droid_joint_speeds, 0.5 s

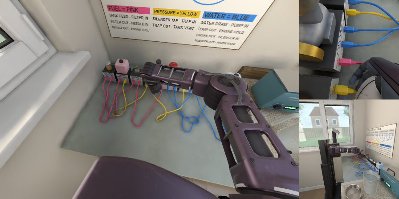R joints 83 -8 -102 75 -115 78 20, 514 174 45, 48 53 -69, -7 -76 -64, 12, tips 15 22 91, 14 57 92, 5 36 62, -8 34 56, -18 33 50. Torso joints 638. Base. Head 23 56. Camera 117 28 526, 51 22 -83, 39 -92 0

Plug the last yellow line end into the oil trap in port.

[0.64, 0.31, -0.16, 0.94, 0.57, -0.07, 0.22, 0.85, 0.000, 0.000, 0.000, 0.000, 0.000, 0.000, 0.000, 0.000, 0.000, 0.000, 0.000, -0.003, 0.000, 0.000, 0.000, -0.001, 0.000, 0.000, 0.000, 0.00, 0.00]
